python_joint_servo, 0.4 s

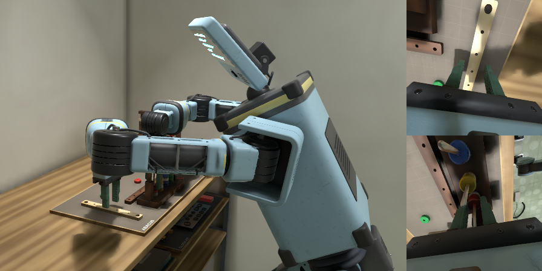R joints 121 4 -89 93 90 -90 0, 442 61 73, 0 0 -100, -100 1 0, 25. L joints 128 39 -103 100 93 -81 58, 526 186 48, 0 0 -100, 5 100 0, 40. Torso joints 347. Base. Camera -96 1141 573, 32 -91 -26, -94 -34 5
right.servo_j([2.114, 0.071, -1.562, 1.632, 1.569, -1.579, 0.000])
right.gripper.move(0.025)
left.servo_j([2.230, 0.673, -1.791, 1.751, 1.631, -1.409, 1.011])
left.gripper.move(0.040)
torso.move(0.347)
base.move(0.000, 0.000, 0.000)

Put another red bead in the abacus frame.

right.servo_j([2.112, 0.071, -1.563, 1.633, 1.566, -1.577, 0.001])
right.gripper.move(0.039)
left.servo_j([2.231, 0.673, -1.791, 1.751, 1.631, -1.409, 1.011])
